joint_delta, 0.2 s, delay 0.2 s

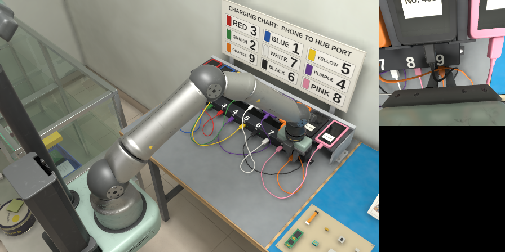R joints 15 53 -12 79 16 44 -33, 630 -235 850, 8 -1 -100, 1 -100 1, 15. Torso joints 534. Base. Camera -172 -628 1879, 45 54 -71, 72 -69 -7

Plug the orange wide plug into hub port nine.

R489518485468517514497485 B500500500
